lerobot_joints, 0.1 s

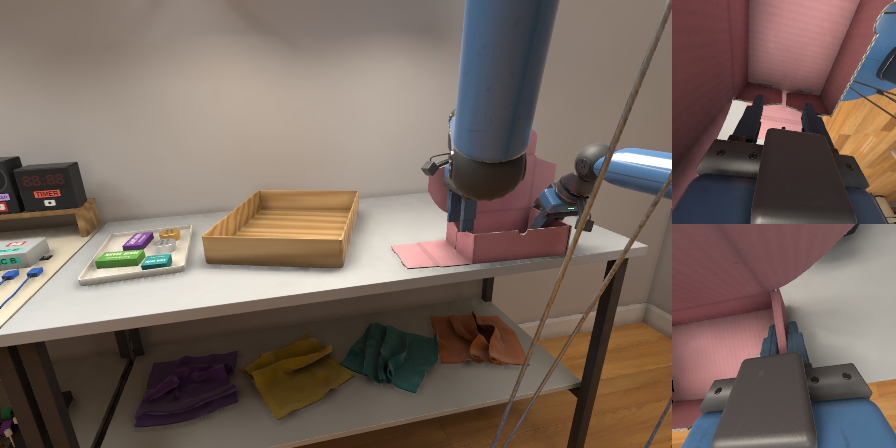R joints -10 -10 100 -7 -56 12, 492 -163 775, 58 0 -82, 0 -100 0, 15. L joints -22 11 91 0 -102 -68, 474 58 816, 1 0 -100, -100 -1 -1, 56. Torso joints 693. Base. Camera -321 458 1121, 93 -13 -34, -15 -99 -3
{"right_j1.pos": -10.3, "right_j2.pos": -10.2, "right_j3.pos": 100.4, "right_j4.pos": -6.9, "right_j5.pos": -55.6, "right_j6.pos": 12.3, "right_grip.pos": 16, "left_j1.pos": -21.7, "left_j2.pos": 11.0, "left_j3.pos": 91.1, "left_j4.pos": 0.1, "left_j5.pos": -101.8, "left_j6.pos": -68.0, "left_grip.pos": 59, "t1.pos": 692.6, "forward.pos": 0.0, "left.pos": 0.0, "turn_left.pos": 0.0}

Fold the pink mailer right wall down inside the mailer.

{"right_j1.pos": -10.5, "right_j2.pos": -11.5, "right_j3.pos": 100.2, "right_j4.pos": -7.7, "right_j5.pos": -51.1, "right_j6.pos": 13.2, "right_grip.pos": 15, "left_j1.pos": -21.6, "left_j2.pos": 10.8, "left_j3.pos": 89.7, "left_j4.pos": 0.2, "left_j5.pos": -100.4, "left_j6.pos": -68.0, "left_grip.pos": 59, "t1.pos": 691.8, "forward.pos": -0.1, "left.pos": 0.0, "turn_left.pos": 0.0}
